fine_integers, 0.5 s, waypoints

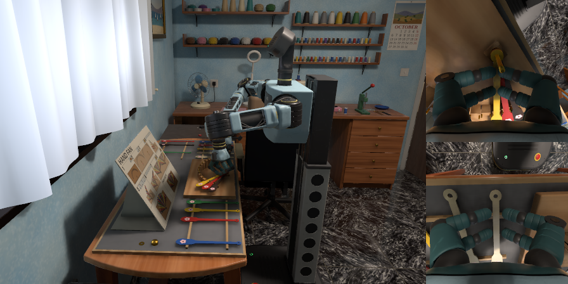R 300 -229 21, -1 7 -100, 0 100 7, 13, tips 19 -15 109, 19 15 109, -19 15 109, -19 -15 109. L 317 59 44, -11 9 -99, -76 63 14, 1, tips 19 8 109, 19 -9 108, -19 -9 108, -19 9 109. Base. Camera 320 1376 662, 3 -95 -32, -100 -3 1
29980,-22919,2068,-42,-31325,-1096,1333,1858,-1491,10920,1857,1463,10857,-1857,1479,10885,-1857,-1495,10867,31690,5911,4395,13055,-27857,-1942,88,1856,837,10872,1857,-871,10830,-1857,-916,10844,-1857,893,10865,0,0,0

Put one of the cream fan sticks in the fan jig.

29900,-22953,922,-53,-31340,-1100,1354,1858,-1453,10915,1857,1423,10848,-1857,1502,10899,-1857,-1517,10881,31685,5929,4300,13058,-27873,-1982,56,1856,554,10691,1857,-494,10550,-1857,-425,10483,-1857,389,10468,-2,-5,-2
